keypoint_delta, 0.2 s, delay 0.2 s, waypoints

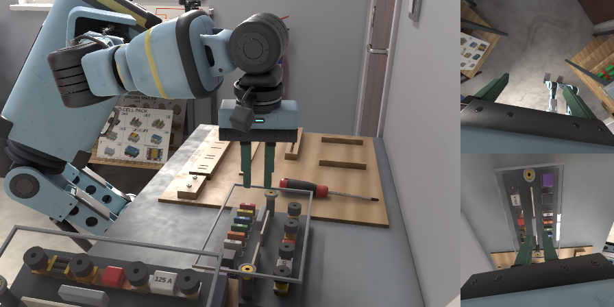R 42 302 613, 1 100 6, -100 1 8, 20. L -146 209 1744, 0 100 0, 30 0 -95, 110. Base. Camera 1255, 0 39 92, 100 0 0

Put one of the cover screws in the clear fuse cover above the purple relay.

R465475507498501504498501490 L500500500 B500501500
